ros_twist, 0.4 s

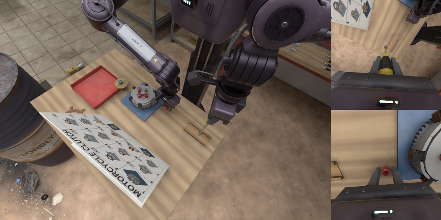R 294 32 859, 0 0 -100, 0 -100 0, 33. L 359 247 1142, -1 1 -100, -94 -34 0, 29. Base. Camera 611 255 1539, -38 -28 -88, -65 76 4

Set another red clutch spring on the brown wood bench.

right_twist: {linear: {x: 0.000, y: -0.001, z: 0.050}, angular: {x: 0.00, y: 0.00, z: 0.00}}
right_gripper: {position: 0.033}
left_twist: {linear: {x: 0.000, y: 0.000, z: 0.000}, angular: {x: 0.00, y: 0.00, z: 0.00}}
left_gripper: {position: 0.000}
cmd_vel: {linear: {x: 0.000, y: 0.000}, angular: {z: 0.000}}
